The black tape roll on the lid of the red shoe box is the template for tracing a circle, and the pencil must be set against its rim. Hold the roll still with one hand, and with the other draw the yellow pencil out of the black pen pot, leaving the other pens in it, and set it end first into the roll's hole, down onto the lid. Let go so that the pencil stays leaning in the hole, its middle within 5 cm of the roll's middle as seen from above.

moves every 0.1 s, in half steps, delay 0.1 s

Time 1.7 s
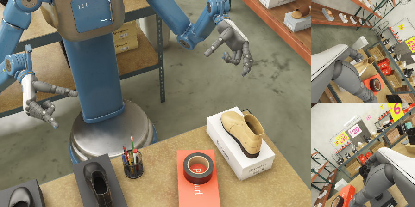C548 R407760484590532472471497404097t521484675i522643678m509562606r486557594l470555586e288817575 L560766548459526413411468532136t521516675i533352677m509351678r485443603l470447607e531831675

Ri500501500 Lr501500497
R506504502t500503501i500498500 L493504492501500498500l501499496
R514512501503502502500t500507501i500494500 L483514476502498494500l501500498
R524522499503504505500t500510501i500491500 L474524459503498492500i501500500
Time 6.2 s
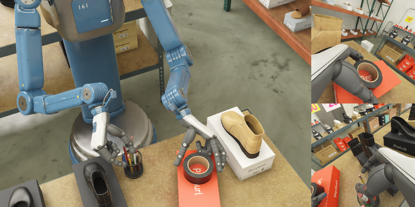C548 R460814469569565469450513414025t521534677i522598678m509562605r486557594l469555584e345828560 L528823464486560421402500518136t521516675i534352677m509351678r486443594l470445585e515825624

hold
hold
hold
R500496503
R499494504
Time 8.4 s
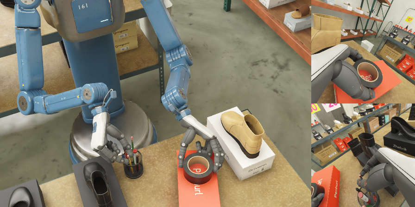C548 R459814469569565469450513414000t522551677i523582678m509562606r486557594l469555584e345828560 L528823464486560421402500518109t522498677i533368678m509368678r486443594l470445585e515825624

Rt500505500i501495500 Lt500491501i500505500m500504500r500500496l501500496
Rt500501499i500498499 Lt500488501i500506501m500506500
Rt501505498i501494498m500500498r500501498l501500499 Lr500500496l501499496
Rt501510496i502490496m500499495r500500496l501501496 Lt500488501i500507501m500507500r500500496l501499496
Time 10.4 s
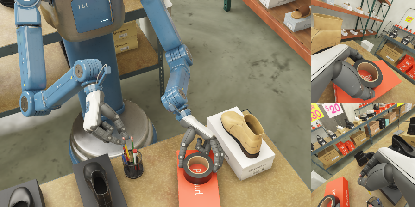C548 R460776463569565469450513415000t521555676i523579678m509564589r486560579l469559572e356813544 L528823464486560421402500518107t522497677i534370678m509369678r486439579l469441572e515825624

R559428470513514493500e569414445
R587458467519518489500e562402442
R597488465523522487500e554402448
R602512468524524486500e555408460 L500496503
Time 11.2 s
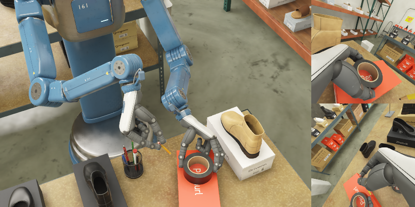C548 R494769449571562466433543439000t521555676i523579678m509564589r486560579l469559572e380778526 L528823464486560421402500518107t522498677i534370678m509369678r486439579l469441572e515825624

R579540484519518489500e594470526
R563540489513514493500e574478526
R543536491508510493500e553486519
R523528493
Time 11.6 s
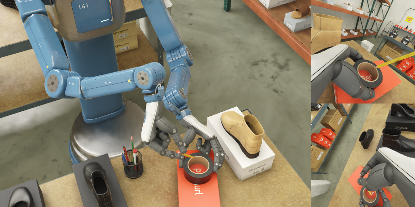C548 R511777445571562465430554454000t521555676i523579678m509564589r486560579l469559572e399770530 L529823464486560421402500518107t522498677i534370678m509369678r486439579l469441572e515825624

hold
hold
R496500502500502500500
hold
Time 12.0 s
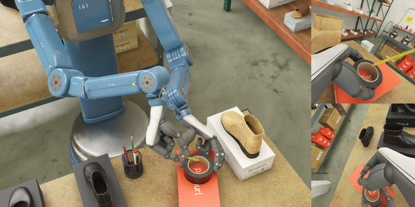C548 R512779445571561465430555455000t521555676i523579678m509564589r486560579l469559572e400771531 L529823464486560421402500518107t522498677i534370678m509369678r486439579l469441572e515825625

R498498503500500500500
hold
R496502502501500498500
R494526501505498494500
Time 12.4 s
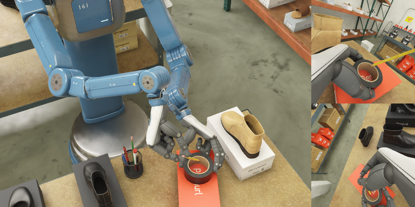C548 R512779445571561465430555455000t521555676i523579678m509564589r486560579l469559572e400771531 L529823464486560421402500518107t522498677i534370678m509369678r486439579l469441572e515825624

R494552501510498490500t503510497
R493568499512498489500
R494566501513498487500
R493558499512498489500e489528507
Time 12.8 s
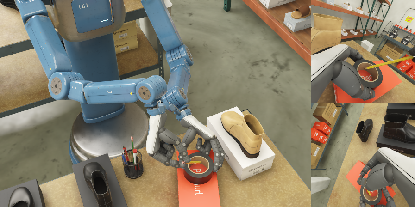C548 R512792445576558471435563459000t522555677i523578678m509564589r486560579l469559572e398778533 L529823464486560421402500518107t522498677i534370678m509369678r486439579l469441572e515825624

R493550499512500489500e492520504
R493542499510500490500
R494538501512500492500
R496528499509498492500
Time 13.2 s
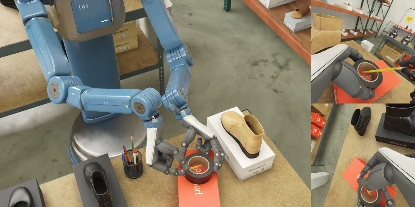C548 R512801444579555475439570463000t522555677i523578678m509564589r486560579l469559572e396782534 L529823464486560421402500518107t522498677i534370678m509369678r486439579l469441572e515825624

R494522501509500492500
R493514499508500493500
R494508501507500495500
hold
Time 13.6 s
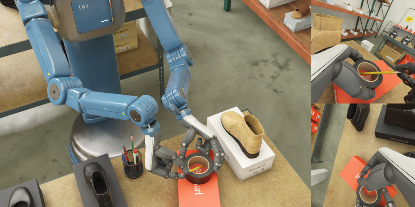C548 R511805444582553478443575467000t522555677i523578678m509564589r486560579l469559572e395785535 L528823464486560421402500518107t522498677i534370678m509369678r486439579l469441572e515825624

R498500503501500498500
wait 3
R496496502
hold
R495496503
hold
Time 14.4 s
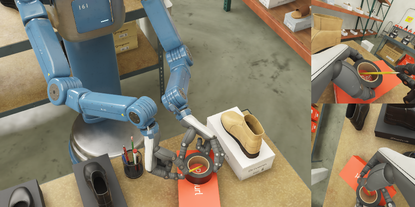C548 R511806444583552479444576468000t522555677i523578678m509564589r486560579l469559572e395786535 L529823464486560421402500518107t522498677i534370678m509369678r486439579l469441572e515825624

R496496502
hold
Rt501508497i501492497
Rt500503499i500497499
Rt500499500i500501500
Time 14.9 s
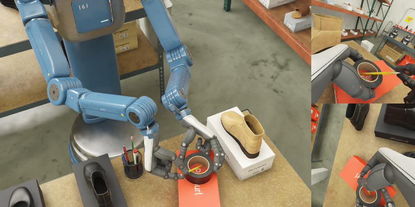C548 R511805444583552479444576468000t522554676i523578678m509564589r486560579l469559572e395786535 L529823464486560421402500518107t522498677i534370678m509369678r486439579l469441572e515825624

hold
Rt501499500i500501500
Ri500501500
Rt500497500i499503500
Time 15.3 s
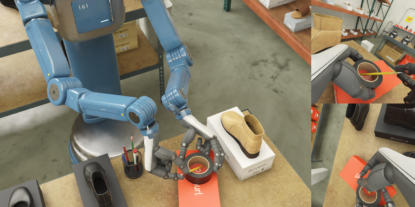C548 R511805444583552479444576468000t522552677i523580678m509564589r486560579l469559572e395786535 L529823464486560421402500518107t522498677i534370678m509369678r486439579l469441572e515825624

Rt500493500i499508500m500498504r500499502l501498503
Rt499491500i498510500m500497506r500499505l500499505
Rt500490500i499511500m500499511r500496507l501496505
Rt499489500i499510500m499500508r500498509l501498507
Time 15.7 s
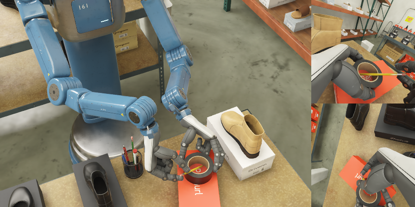C548 R511805444583552479444576468011t522543677i522590678m509561596r486558584l469557577e395786535 L529823464486560421402500518107t522498677i534370678m509369678r486439579l469441572e515825624

Rt500489500i500511500m499500504r500500506l501500505
Rt500489500i500511500m500500503r500501505l501500505
Rt500492500m500500503r500500503
Rm500500503r500500503
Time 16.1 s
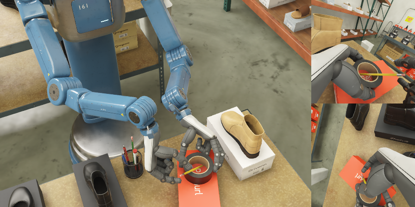C548 R511805444583552479444576468031t521530677i522604678m509562603r486558592l470555583e395786535 L529823464486560421402500518107t522498677i534370678m509369678r486439579l469441572e515825624

Rm500500503r500499502l500500501
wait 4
R495496503 Lt502488500i499506500
R479484504
R465470505
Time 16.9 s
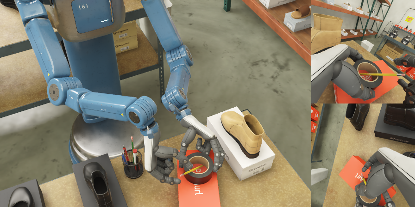C548 R511805444583552479444576468034t521528677i522605678m509561605r486557594l469555584e394786535 L529823464486560421402500518107t522498677i534370678m509369678r486439579l469441572e515825624

R454448510
R453434514e475486483
R462424516e482478481
R470428515
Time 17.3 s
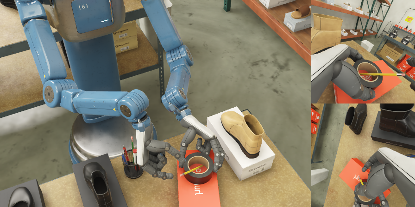C548 R502795446582552478443576468034t521528677i522605678m509562605r486557594l469555584e387786532 L529823464486560421402500518107t522498677i533370678m509369678r486439579l469441572e515825625

R484454510
hold
hold
hold
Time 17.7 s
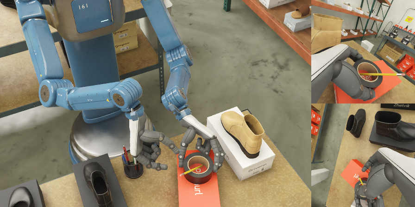C548 R500787447582552479443576468034t521528677i522605678m509562605r486557594l469555584e387784531 L528823464486560421402500518107t522498677i533370678m509369678r486439579l469441572e515825624

R485480509496496502500t500498500i500501500 Lt500491501i500504500m500504500
R473462514489492504500t500495500i500505500 Lt500497500i500501500m500501500
R462448516484490508500t500492500i500508500 Lt500501500i500499500m500499500
R461448517483488509500t501490500i500510500e455480477
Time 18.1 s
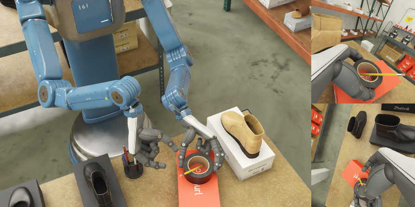C548 R498784449582553479443574464036t521526677i522606678m509562605r486557594l469555584e385784530 L529823464486560421402500518107t522498677i533370678m509369678r486439579l469441572e515825624

R458452520480486509500t501489500i500510500e440474470 Lt501501500i500499500m500499500
R456460526480484509500t500489500i500511500e436482475 L498494503i500499500m500499500
R455468531480484509500t500489500i500511500 L499478507t501503500i500497500m500497500
R458470533480484509500t500489500i500511500 L500454513t500506500i500494500m500494500r500502503l501502503
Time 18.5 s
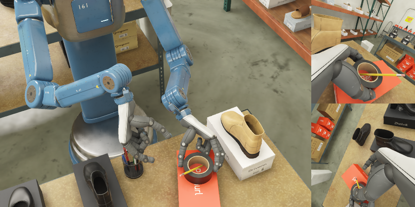C548 R489775453580555478442564450056t522513677i521620678m509562605r486557594l469555584e373782526 L528823464486560421402500518111t522500676i533368678m509367678r486439579l469441572e515825624

R460476535478484511500t500489500i500510500 L504432524t499509500i500491500m500491500r500502505l500502504
R461480536478484511500t500489500i500510500 L507422536t499509500i500491500m500490500r500504507l501503508e527484498
R461482533480484509500t500489500i500510500 L513418554t500509499i500494500m500490500r500502508l500501506e535486510
R465484531483486509500t500489500i500510500 L518420568t500506499i500497500m500493500r500500506l501501503e539490521
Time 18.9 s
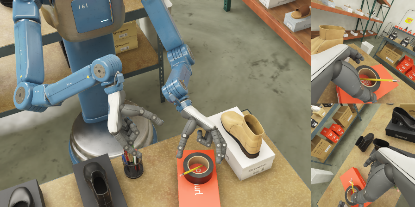C548 R481770459578558478444551435078t521499677i521634678m509562605r486557594l469555584e363783524 L529811469486560421402500518131t521510676i534358678m509358678r486442584l469443576e518824625

R470486528484488508500t500490499i500509498 L523424580i500496500r500500506l501500502e539492531
R476488524487490507500t500493498i500506498 L525428584i500496499r500500503l501500502e541492535
R479490519489490504500 L525434581r500500503l501500502e538492533
R483492515492492504500t500499500i500506498 L521444573l500500503e535492530
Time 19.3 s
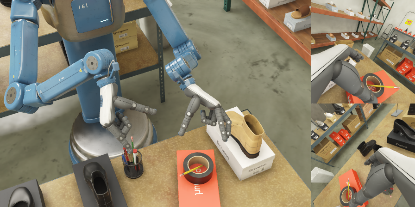C548 R474768465577560477447538424096t521485675i521643678m509562605r486557594l469555584e352783524 L535794486486560421402500517136t522516675i534354678m509351678r486443592l470444581e527822633

L517456559
R495496503 L512466543
L507480523l501500501
L501492508
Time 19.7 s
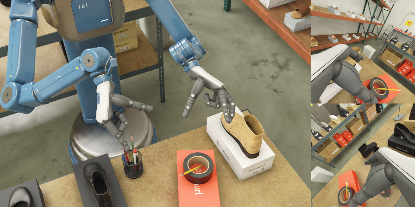C548 R473767466576561478449535422098t521485675i521645677m509562605r486557594l469555584e350783524 L538786496486560421402500518136t521516675i533355678m509351678r486443594l469444584e531821637

hold
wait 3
L498496503
L496496502
L496496502
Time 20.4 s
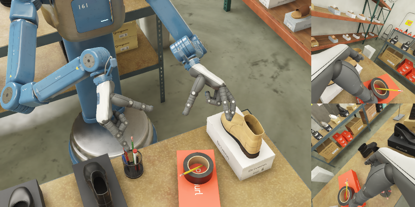C548 R473767466576561478449536422098t521485675i521645677m509562605r486557594l469555584e350783524 L538785497486560421402500518136t522516675i533355678m509351678r486443594l470444584e532821637

hold
hold
hold
hold
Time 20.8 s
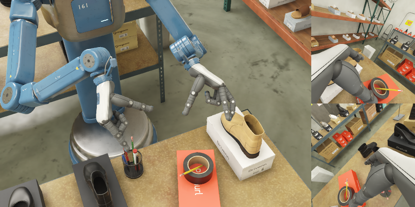C548 R473767466576561478449536422098t521485675i521645677m509562605r486557594l469555584e350783524 L538785497486560421402500518136t521516675i533355678m509351678r486443594l470444584e532821637

hold
hold
hold
hold
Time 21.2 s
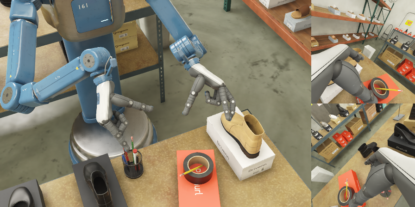C548 R473767466576561478449536422098t521485675i521645677m509562605r486557594l469555584e350783524 L538785497486560421402500518136t522516675i533355678m509351678r486443594l470444584e532821637

hold
hold
hold
hold
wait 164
done
